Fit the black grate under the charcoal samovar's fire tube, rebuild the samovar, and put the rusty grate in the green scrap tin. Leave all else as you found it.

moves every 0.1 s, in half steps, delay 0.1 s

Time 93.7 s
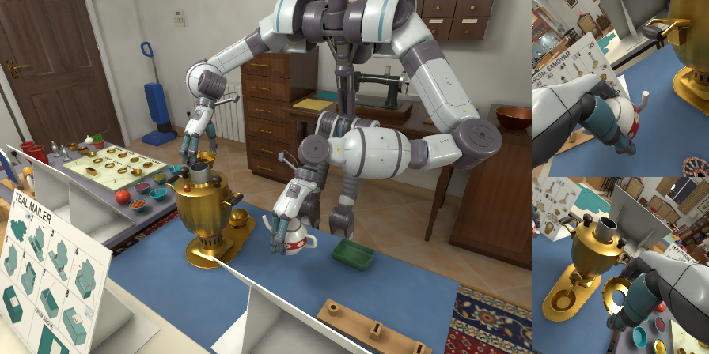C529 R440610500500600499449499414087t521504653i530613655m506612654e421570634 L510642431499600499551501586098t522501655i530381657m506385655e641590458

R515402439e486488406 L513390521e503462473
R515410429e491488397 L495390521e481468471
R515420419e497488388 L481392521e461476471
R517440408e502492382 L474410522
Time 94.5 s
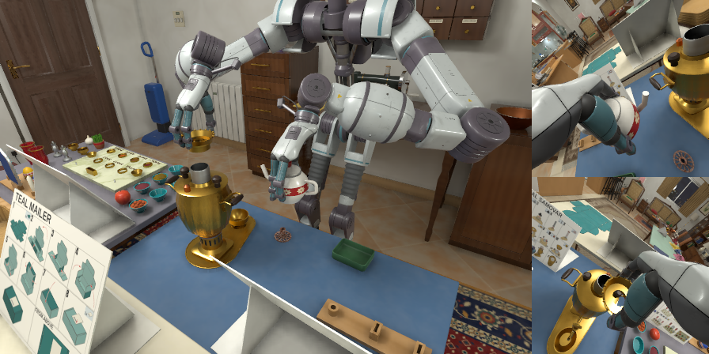C529 R447581467501600500449501414087t521504653i531613655m506612654e420566591 L509606439500600500551500586098t522501655i530381657m506385655e635580449

R507526442 L498494501
R503524470
R500518493t502529499i498483500
R500510500 Lt501476502i499513502m500512499
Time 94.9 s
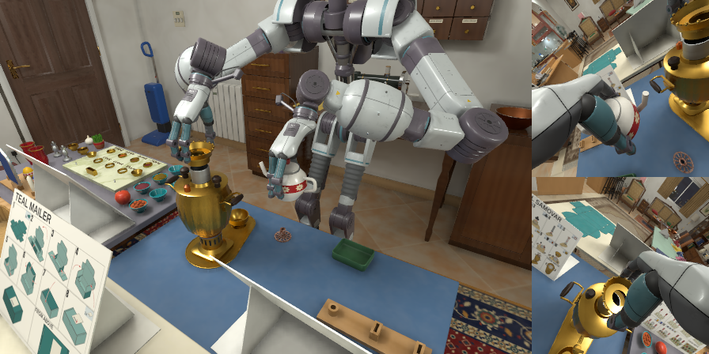C529 R448585454500600501449501414087t521504653i531613655m506612654e424567579 L509604439500600500551500586098t522501655i530381657m506385655e634580449

R500504503
hold
hold
hold
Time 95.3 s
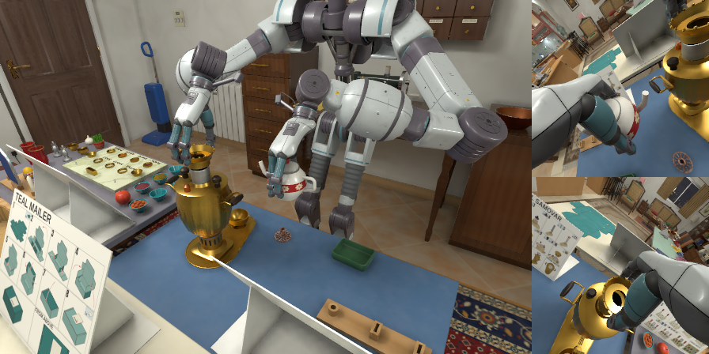C529 R448587454500600500449500414087t521504653i530613655m506612654e424568580 L509604439500600500551500586097t522501655i530383657m506385655e634580449

R500502500
R500506500
R500510500
R500510500
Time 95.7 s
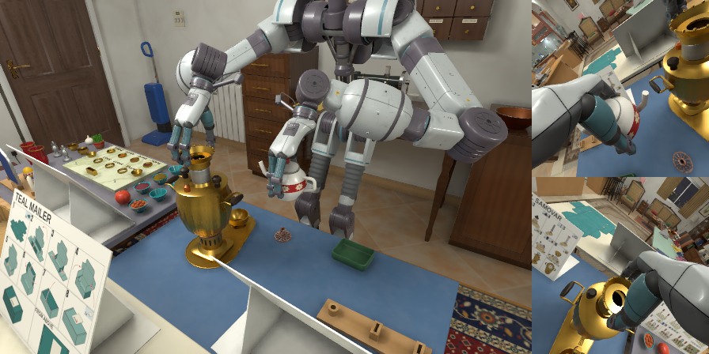C529 R448588454500600500449500414087t521504653i530613655m506612654e425569580 L509604439500600500551500586097t522501655i530383657m506385655e634580449

R501510502
R501510502
R500510503
R498512501
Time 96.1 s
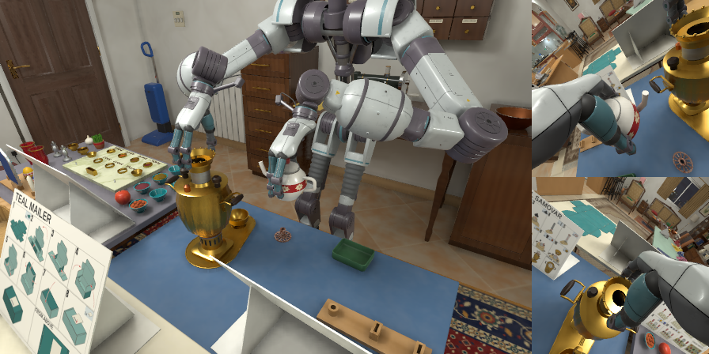C529 R448590454500600500449500414087t521504653i530613655m506612654e425570581 L509604439500600500551500586097t522501655i530383657m506385655e634580449

R500512500
R500512500
R500510500
R500508500
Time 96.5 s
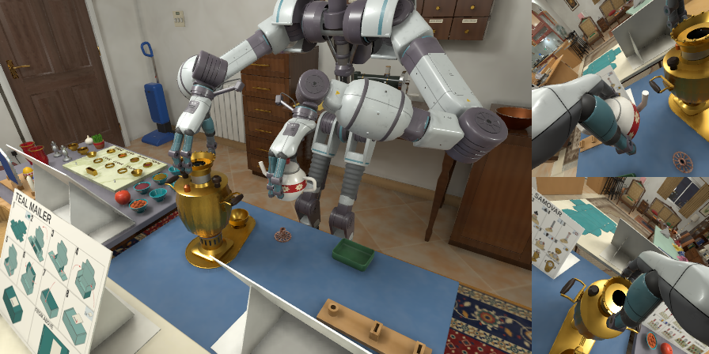C529 R448593454500600500449500414087t521504653i530613655m506612654e425571582 L509604439500600500551500586097t522501655i530383657m506385655e634580449

R501504502
R500498500
R500498500
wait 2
Lt499476502i499510502
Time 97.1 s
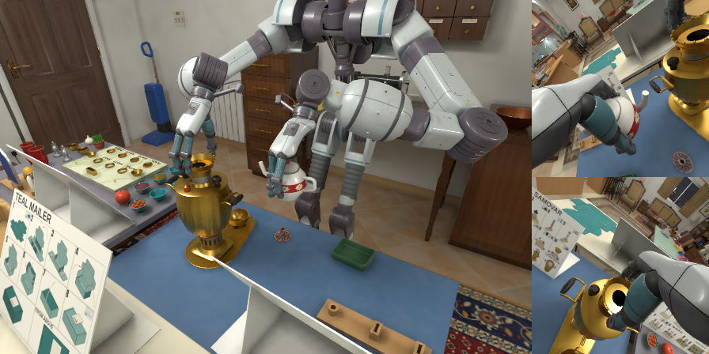C529 R448594454500600500449500414087t521504653i530613655m506612654e426572582 L509604439500600500551500586098t522501655i530381657m506385655e634580449

hold
Rt501527499
Rt501513501i500492501m500495500
Rt500499500i500500501m500500501
Ri500501500m500501500
R501496502
Rt500501500i500500499m500501499
R500494500t500499500i500501500m500501500
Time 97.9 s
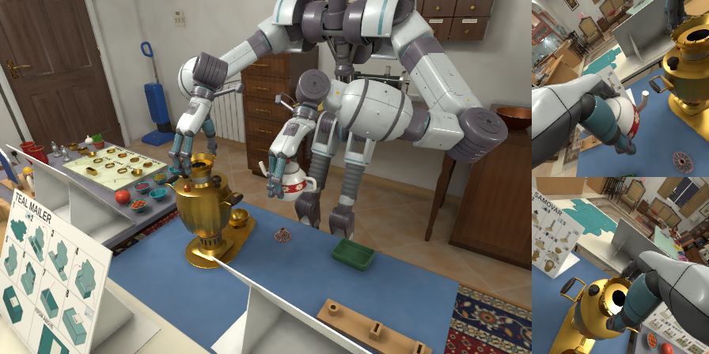C529 R448593454500600500449500414092t521502653i530615655m505614655e426571582 L509604439500600500551500586098t522501655i530380657m506385655e634580449

Rt500495500i500505500m500506500
R500496500t500490500i500506501m500510500
R501494502t500489499i500509500m501514499
R501486502t500492499i500505500m500509500
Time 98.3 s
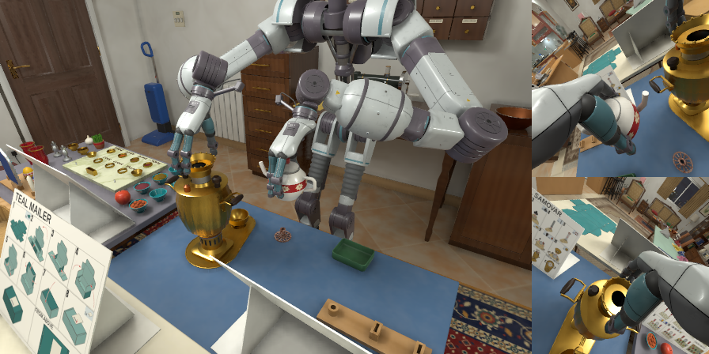C529 R448592454500600500449500414107t521494653i530621655m505622655e425571581 L509604439500600500551500586098t522501655i530380657m506385655e634580449

R500470503i500504499m500504500
R498452504
R490450520m500499500 L498494501
R478462541i500501500 L494488502
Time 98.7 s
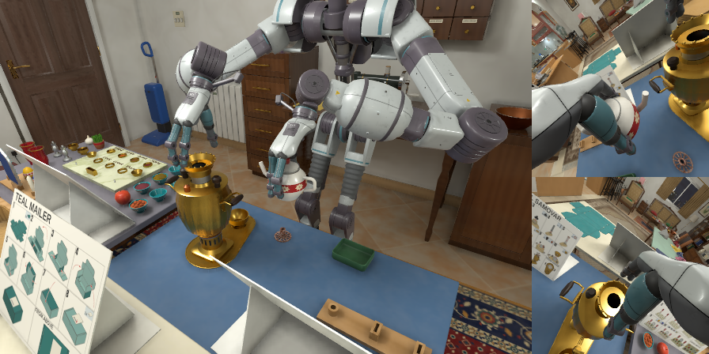C529 R448585454500600500449500414119t521488652i530627654m506629654e425569581 L509604439500600500551500586098t522501655i530380657m506385655e634580449

R464476566 L482476506
R456482585e471484586 L468458511
R450486594e471480599 L449444515
R448488595 L431436518
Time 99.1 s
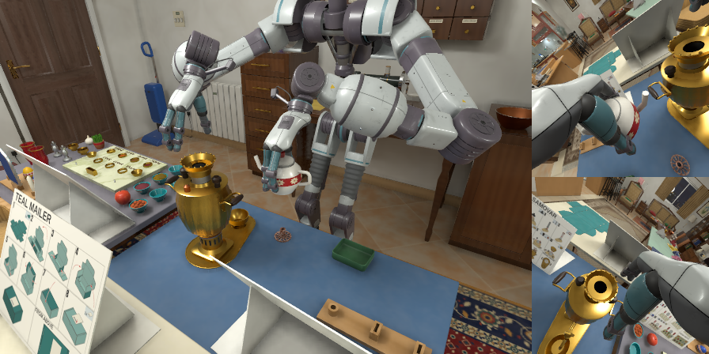C529 R441580469499600499449499414119t521488652i530628654m506628654e420566592 L504598441500600500551500586098t522501655i530380657m506385655e629580447

R450492594 L421436521
R449490592 L412440522
R451492593 L406448524e384482494
R451492593 L403456527e386480500
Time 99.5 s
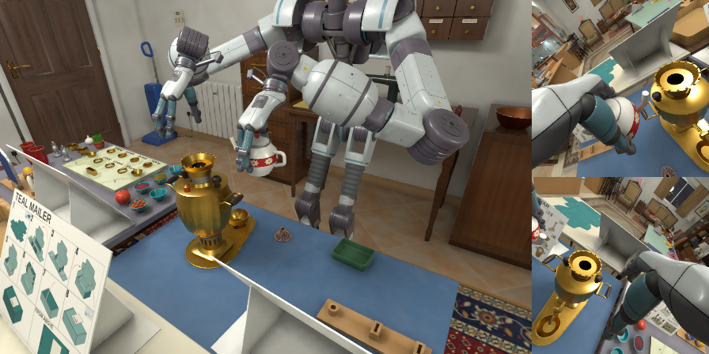C529 R430578488499600499449499414119t521488652i530627654m506628654e416562614 L487586445500600500551500586098t522501655i530381657m506385655e608579445

R451494593 L401464528e389482504
R453500589 L399476527e392486512
R460502574 L399486527e397486516
R470498554 L399490525e404484521
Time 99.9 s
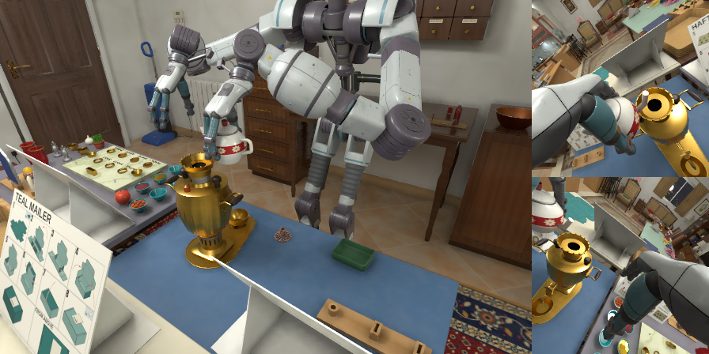C529 R420578507499600500449499414119t521488652i530627654m506628654e416555637 L466580451501600500551500586098t522501655i530380657m506385655e584575446

R482502533 L409502522e419490522
R492502516 L426508517e437494522
R499500506 L449516512e463500517
R501498502 L473522507e485506511
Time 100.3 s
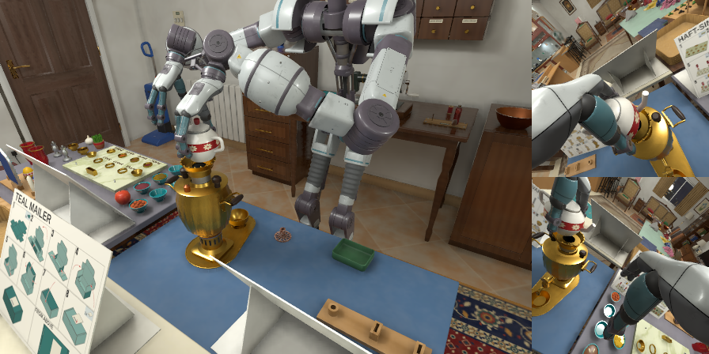C529 R417578513500600500449500414119t521488652i530627654m506628654e417551647 L448581455501600500551500586098t522501655i530380657m506385655e566573450

L490526503t499477502m501512500
L498530501
L500522500
L502514499
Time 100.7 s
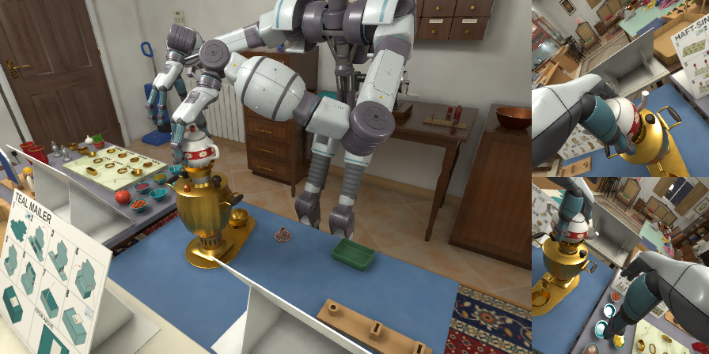C529 R417578513500600500449500414119t521488652i530627654m506628654e417550648 L446586456500600500551500586098t522501655i530381657m506385655e564575452

hold
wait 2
Lt499478502
L500502500t500490501i500506501m500506500
Lt500501500i500499500m500500501
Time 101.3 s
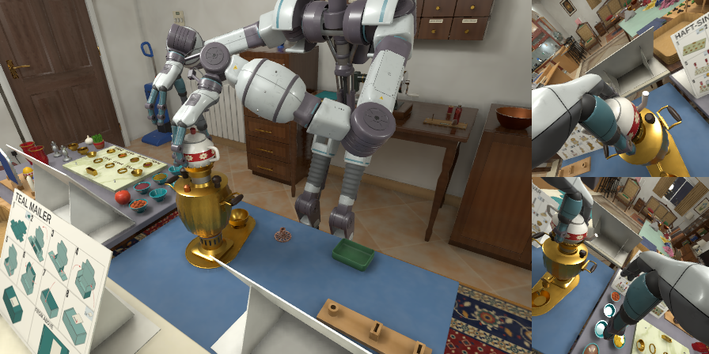C529 R417578514500600500449500414119t521488652i530627654m506628654e417550648 L446587456500600499551500586098t521501655i530381657m506385655e565575452

L500500500m500499500
Lm500499500
L500498500t500499501i500499500m500499500
L500496500t500500501i500499500m500499500
Lt500503499i500492496m500494499
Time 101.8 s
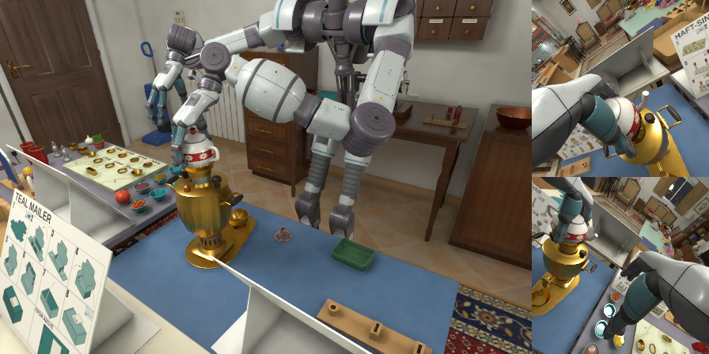C529 R417578513500600500449500414119t521488652i530627654m506628654e417550648 L446587456500600500551500586106t521506654i530377656m506382656e565576453

L500494500t500509496i499486493m500485499
L500488500t500518492i499482490m500479495
L500478500t500513494i500488494m500486495
L500458500t500506497i500495498m500495496
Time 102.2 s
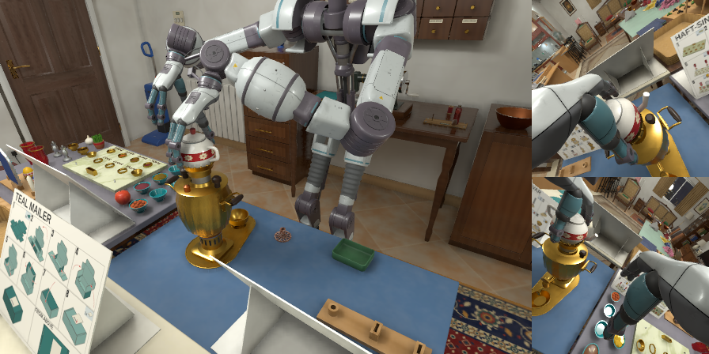C529 R417578513500600500449500414119t521488652i530627654m506628654e417550648 L446585456500600500551500586119t522519649i530362648m506364653e564575452

L502438499i500500501m500500499
L510434493i500502501e494466485
L524446482i500503502e510472480
L550466463i500503502e540486473
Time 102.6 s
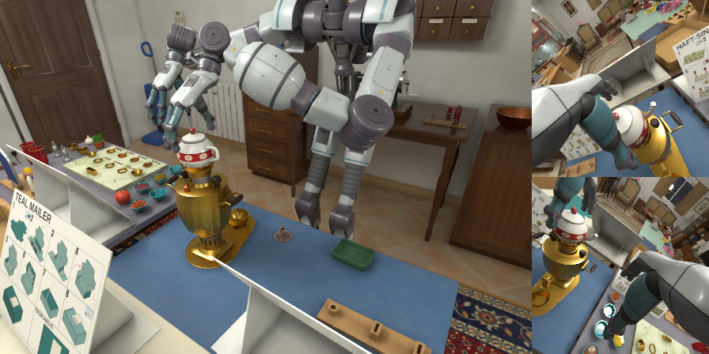C529 R417578514500600500449500414119t521488652i530627654m506628654e417550648 L447574455500600499551501586119t522521648i530361648m506362650e562570451

L571484448t500500501i500501501m500501501e566500471
L588496440t500496503i500504502m500505503e588506470
R502498499500500500500 L592506443t500492504i500506504m500508504e595508475
L596522452t500490504i500509505m500510503e603518481
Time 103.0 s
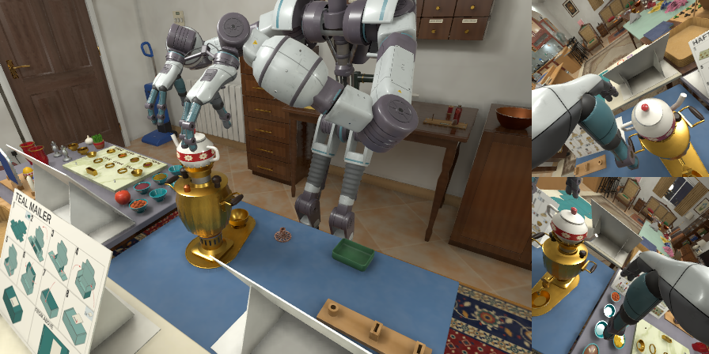C529 R417577513500600500449499414119t521488652i530627654m506628654e417550648 L462571444500600499551501586119t521519649i530364650m506365652e574569445

L594536463t500489503i500511504m500511501e605522487
L588552478t500490502i500512502m500511500
L581568492i500510500m500511500
L572580507t500498500i500507499m500511500
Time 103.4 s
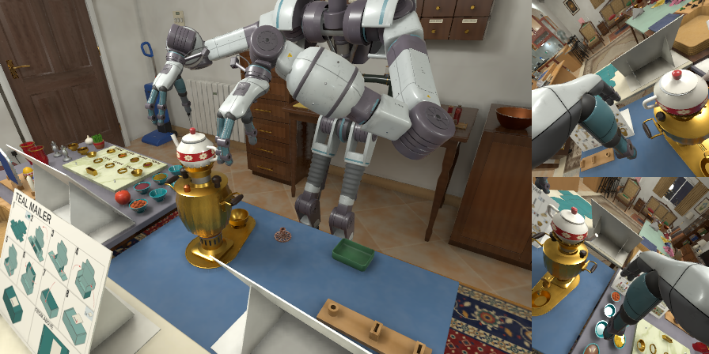C529 R417578513500600500449500414119t521488652i530627654m506628654e417550648 L481579438500600499551501586106t522506653i529380656m506379654e596573442

L562586517t500499500i500507499m500511500
L552592527t500496500i500508500m500511500e574534523
L542594534t500492500i500510500m500510500e565532524
L536596538t500490500i500510500m500510500e556534529
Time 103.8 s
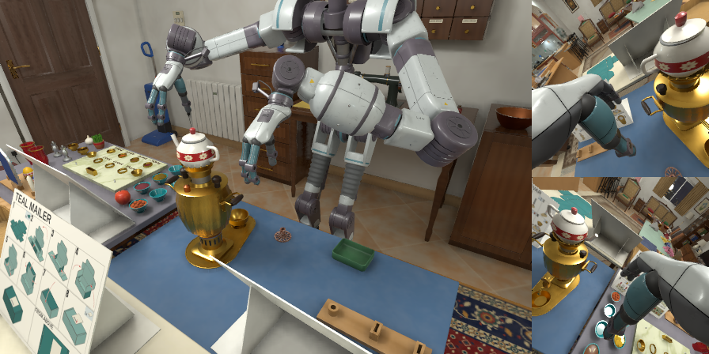C529 R417578513500600500449500414119t521488652i530627654m506628654e417550648 L494598442500600500551500586090t522502653i529390655m506394654e614581446

L532598541t500489500i500510500m500511500e550538531
L528598544t500489500i500510500m500511500e544536532
L524598547t500489500i500511500m500511500
L522594546t500490500i500511500m500505500
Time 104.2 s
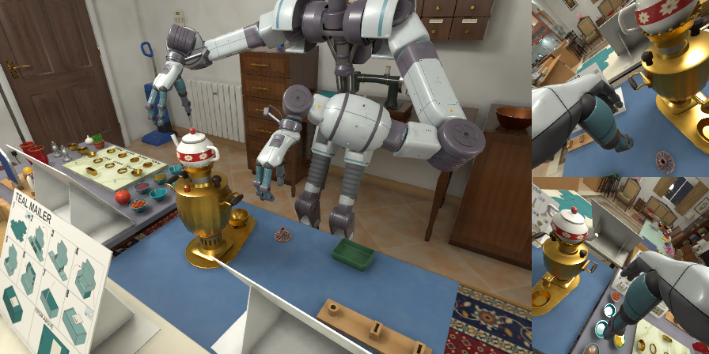C529 R417578513500600500449500414119t521488652i530627654m506628654e417550648 L500618450500600500551500586063t522488654i529403655m506407654e625589453

L519598550t500490500i501510500m500505500
L517598550t500490500i501505500m500504500e526534535
L515596551t500489500i500503500m500503500e522530533
L514594549t500497500i500504500e518532534
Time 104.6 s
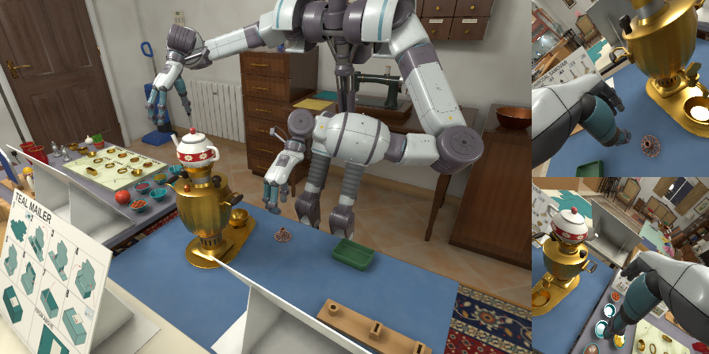C529 R417578514500600500449500414119t521488652i530627654m506628654e417550648 L504638461500600500551500586042t522476654i530413655m506414654e631596460

L513590548t500490498i500509498m500504499e514532537
L509574533t500498500i500500499m500500501
L504552519t500495499i500501500m500501500
L503532510t499501500i500495501m500498500
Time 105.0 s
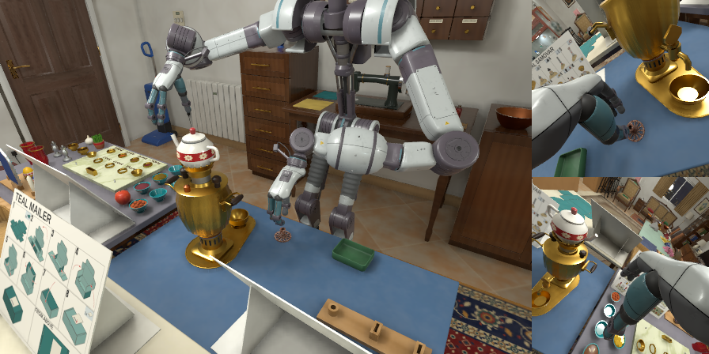C529 R417577514500600500449500414119t521488652i530627654m506628654e417550648 L506655469500600500551500586031t522469653i530418653m506416654e634602467

L501518504m500499500
hold
hold
hold
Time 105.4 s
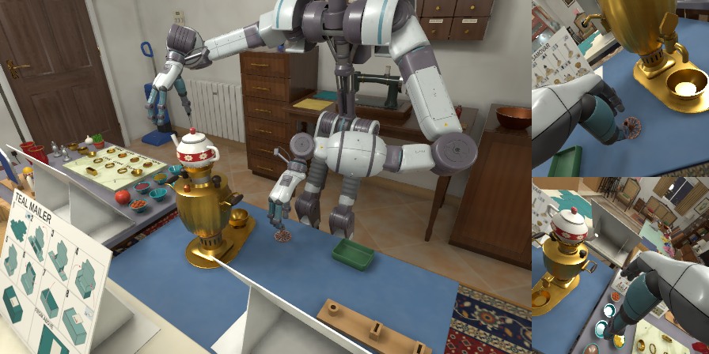C529 R417578513500600500449500414119t521488652i530627654m506628654e417550648 L506658470500600500551500586034t521469653i530415654m506415655e635604469

L500506500
L500516500
L500528500t500500501
L500536500
L500540500e499506506
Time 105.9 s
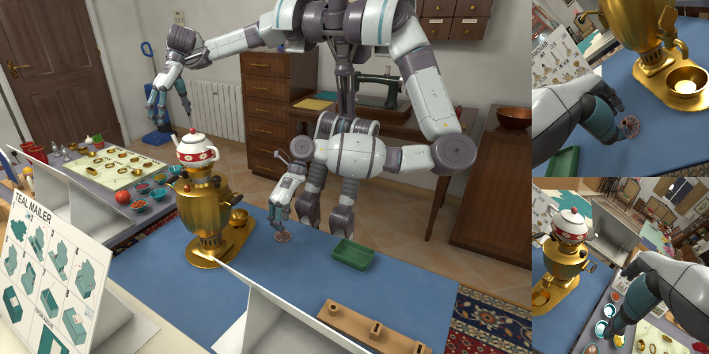C529 R417578513500600500449500414119t521488652i530627654m506628654e417550648 L506661470500600500551500586034t521469653i530415654m506415655e635605470

L501536502t500498500i500501500m500502500
L500524500t500495500i500504500m500505500
L500512500t500494500m500505500
L500504500i500504500m500505500
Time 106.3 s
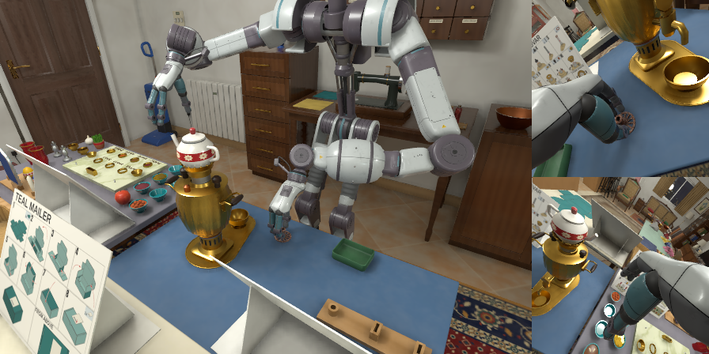C529 R417578513500600500449500414119t521488652i530627654m506628654e417550648 L506668470500600500551500586030t521467654i530416654m506417655e635606471

Lt500499500i499500500m500501500
Lt500496499i500502500m500502500
Lt500498500i500501500
Lt500495500i500504500m500505500
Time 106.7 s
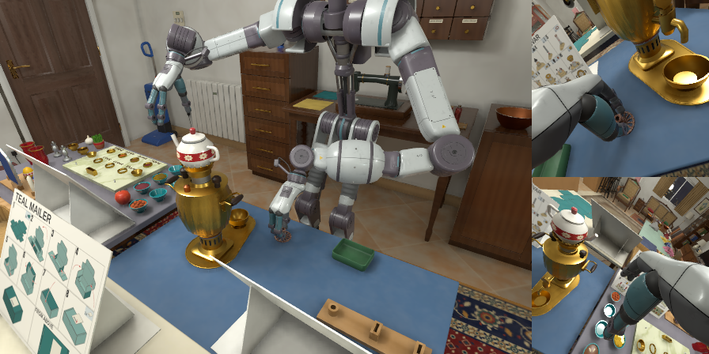C529 R417578513500600500449500414119t521488652i530627654m506628654e417550648 L506669470500600500551500586021t521462653i530419654m506421655e635606472

Lt500496500i500504500m500505500
Li500504500
Lt500500499i500505500m500501500
Lt500496499i500501500m500502499
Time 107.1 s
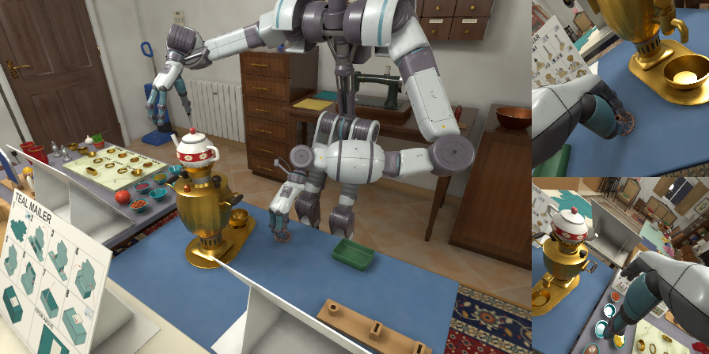C529 R417578513500600500449500414119t521488652i530627654m506628654e417550648 L506669470500600500551500586014t522459653i530424654m506425655e635606472

Lt501490497i500504498m500504498
Lt501484495i500507497m500506497
Lt501484495i500508497
Lt500491498i500503499
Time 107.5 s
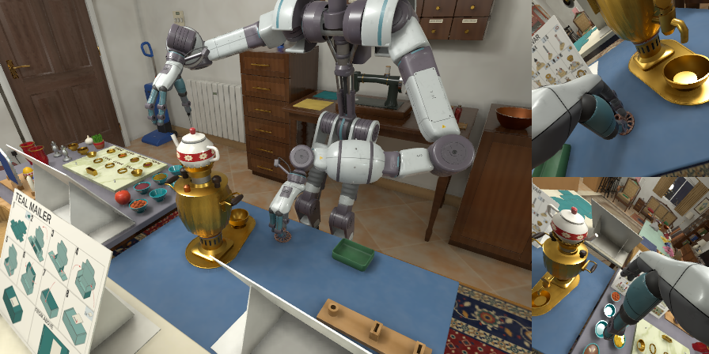C529 R417578513500600500449500414119t521488652i530627654m506628654e417550648 L506669470500600500551500586009t522456652i530428653m505425655e635606472

Lm501506498
hold
hold
L500492500
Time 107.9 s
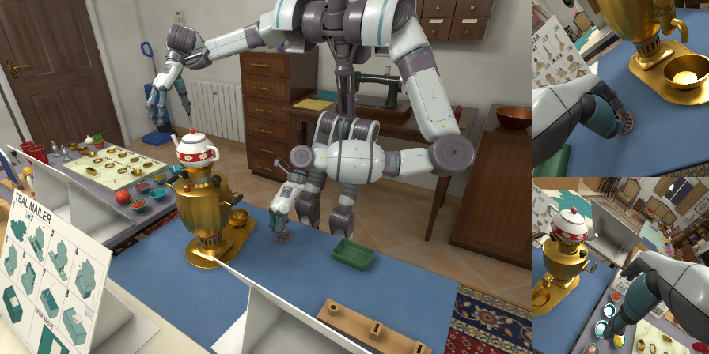C529 R417578513500600500449500414119t521488652i530627654m506628654e417550648 L506669470500600500551500586009t522456653i530428653m506425655e635606472

L502482499
L512468489
L527462480
L552458462t499491497m500507497e553456474
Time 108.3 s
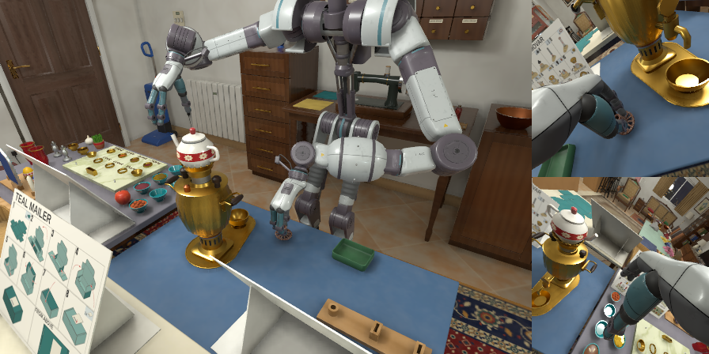C529 R417578514500600500449500414119t521488652i530627654m506628654e417550648 L508664469500600500551500586009t522455653i530428653m506424655e636605471

L572460450t499490497i499503499m500508497e572442470
L586462442t499488496i499504499e586430472
L591468445i500505499e592426480
L595470447m501508496e593420484
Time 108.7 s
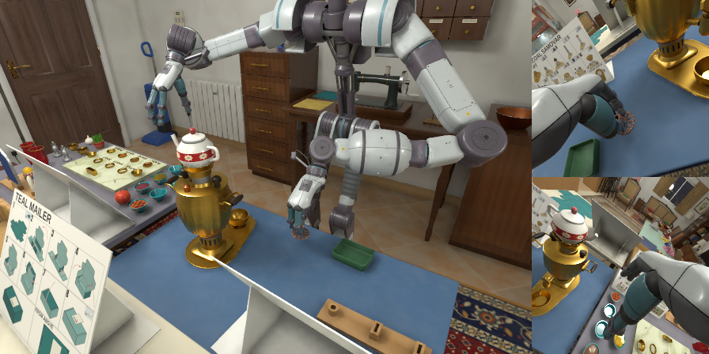C529 R417578513500600500449500414119t521488652i530627654m506628654e417550648 L523656458500600500551500586009t522455653i529428653m505425655e650594465

L599476452i500505498e593414489
L602486457e592410494
L602492457e587406500
L603504461e581410505
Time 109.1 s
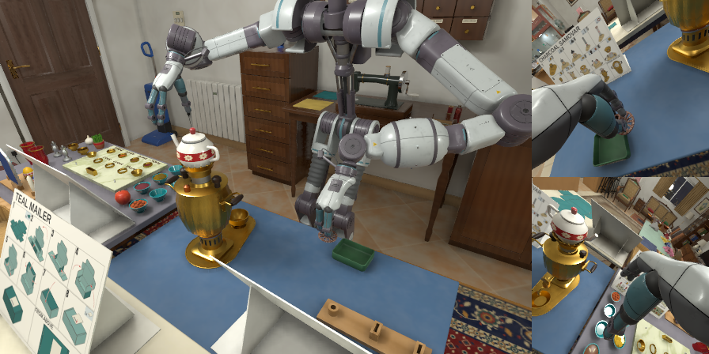C529 R417578513500600500449500414119t521488652i530627654m506628654e417550648 L544652449500600500551500586008t522455653i530429653m505425654e670577463

L597514466e568416507
L573522478
L545522484
L522522493
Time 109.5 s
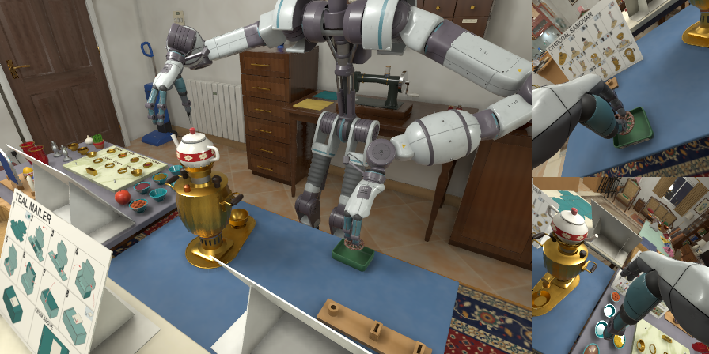C529 R417577513500600499449499414119t521488652i530627654m506628654e417550648 L561656443499600500551500586008t522455653i530428653m505425654e684560464

L508514497499500498500
hold
hold
hold
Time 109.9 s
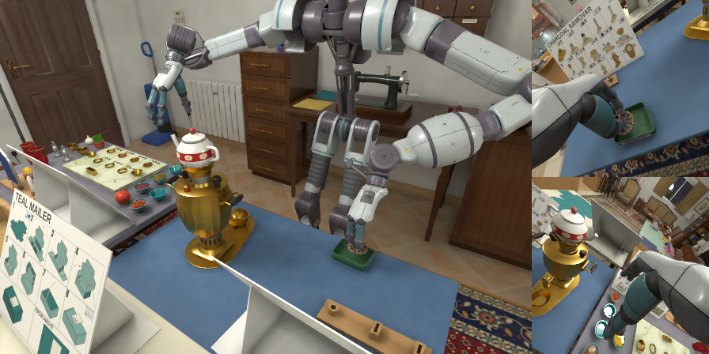C529 R417578513500600500449500414119t521488652i530627654m506628654e417550648 L563658442500600500551500586008t522455653i530428653m505425654e685559465

L492502503
L486506508
L483518510
L486530508
L494538505
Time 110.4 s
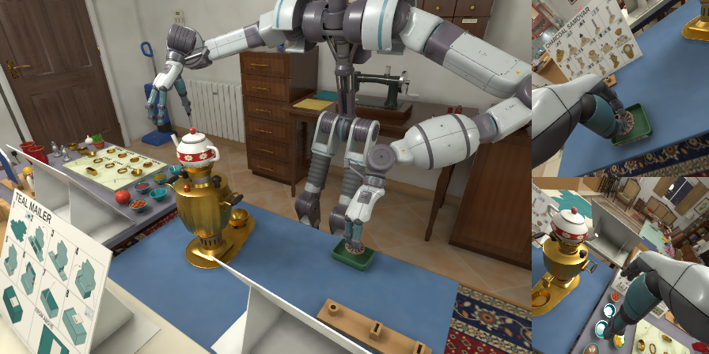C529 R417578513500600500449500414119t521488652i530627654m506628654e417550648 L561660443500600500551500586008t522455653i530428653m505425654e683563465

L498538501
L501528502
L501516502
L500504500t498488496i499503499m501509496
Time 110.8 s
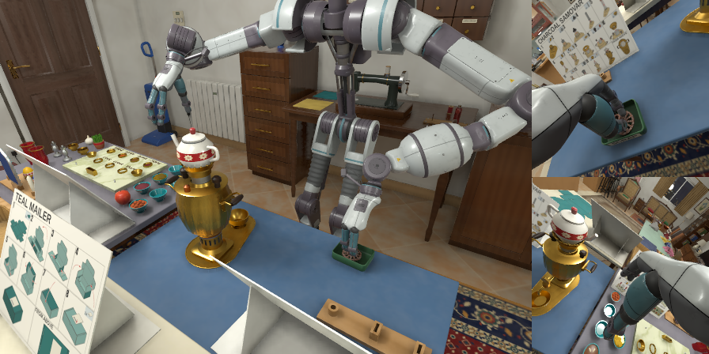C529 R417578513500600500449500414119t521488652i530627654m506628654e417550648 L560667444500600500551500586008t522455653i530428653m505425654e681568467

hold
L500500500
hold
Lt499491497i500503499m501507497
Lt500497499i500501500m500502499
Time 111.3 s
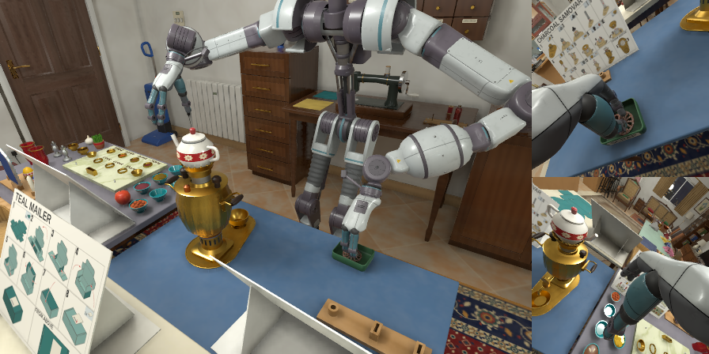C529 R417578513500600500449500414119t521488652i530627654m506628654e417550648 L560668444500600500551500586008t522455653i529428653m505425654e681568467

L500498500t500501500i500499500m500499500
L500496500
L500496500t500501500i500499500
L500496500i500499500m500499500
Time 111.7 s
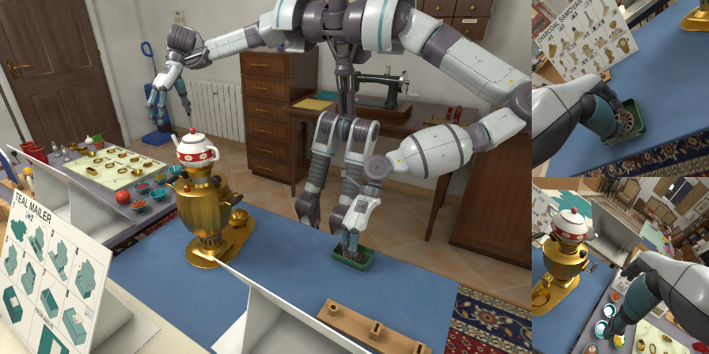C529 R417578513500600500449500414119t521488652i530627654m506628654e417550648 L560668444500600500551500586011t522457653i530427653m505423655e681568467

L500496500t500503500i500497500m500497500
L500488500t500509500i500492500m500494499
L500478500i500492501m500496499
L500460500i500495501m501498500
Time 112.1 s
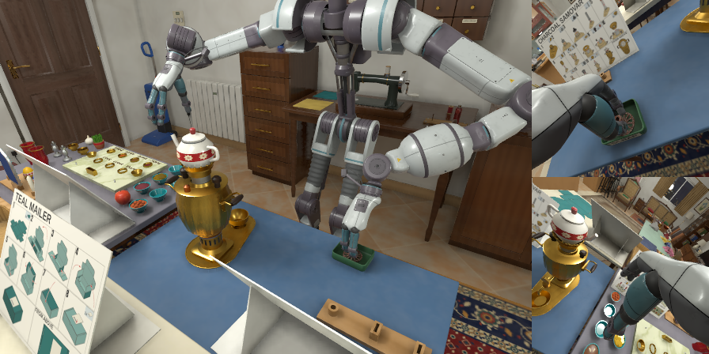C529 R417578513500600500449500414119t521488652i530627654m506628654e417550648 L560666444500600500551500586019t522461653i530424653m505420655e682568467

L502442499i500498501
L506430495t500505500i500495500m500496500e515448484
L515424489t500508500i500492500m500493500
L523414481t500510500i500490500m500490500
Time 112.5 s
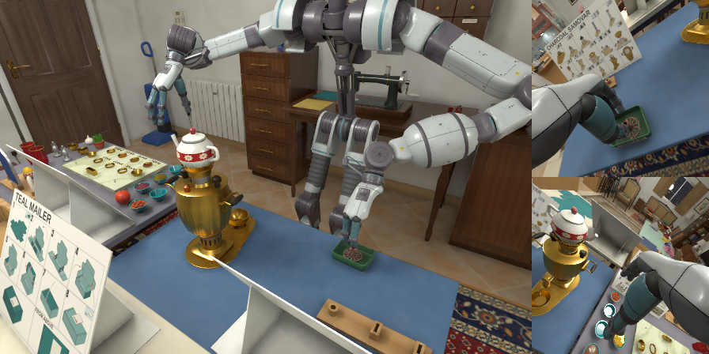C529 R417578513500600500449500414119t521488652i530627654m506628654e417550648 L560655444500600500551500586030t521467653i530417654m506417654e684561465

L528408474
L528420477
L521440482
L512466489
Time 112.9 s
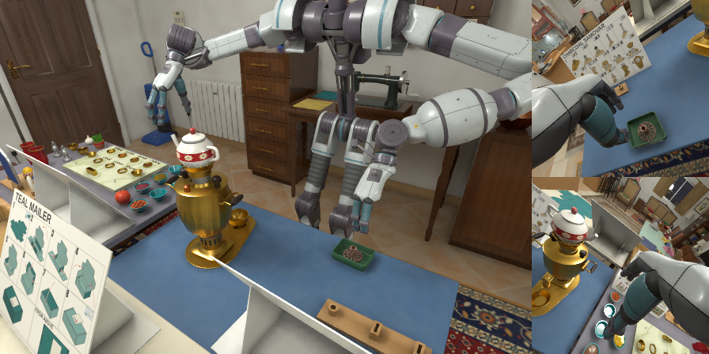C529 R417578513500600500449500414119t521488652i530627654m506628654e417550648 L566638439500600499551500586049t521476653i530407654m506407654e690544463

L505482494
R499500498
hold
L500500500
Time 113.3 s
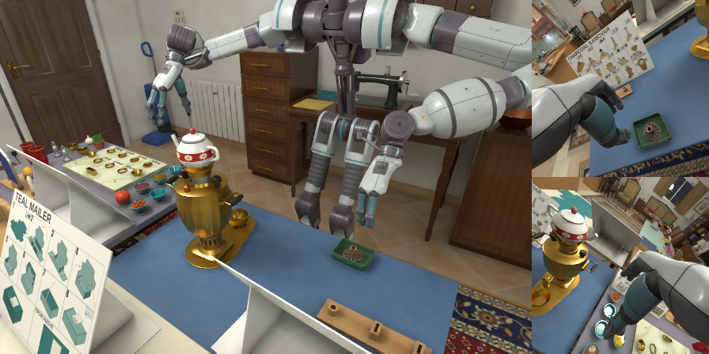C529 R417578513500600500449500414119t521488652i530627654m506628654e417550648 L568633438500600500551500586049t521477653i530407654m506407655e691539463

hold
hold
hold
hold
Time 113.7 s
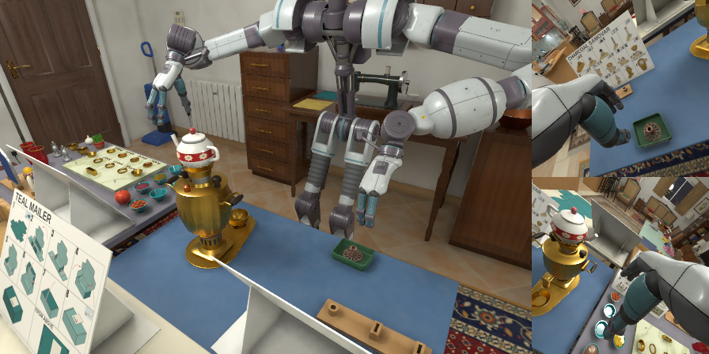C529 R417578513500600500449500414119t521488652i530627654m506628654e417550648 L568633438500600500551500586049t521477653i530407654m506407655e691539463

hold
hold
hold
hold
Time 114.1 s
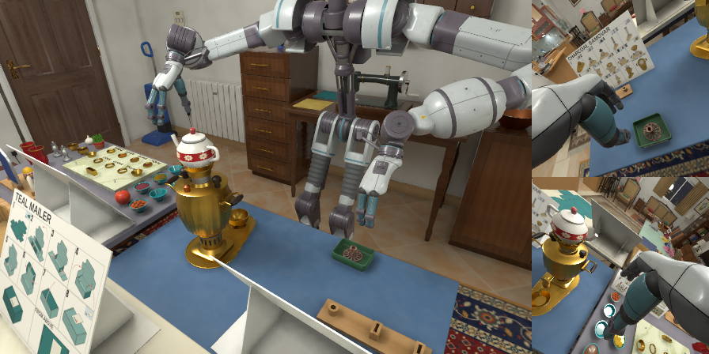C529 R417578513500600500449500414119t521488652i530627654m506628654e417550648 L568633438500600500551500586049t521477653i530407654m506407655e691539463

done
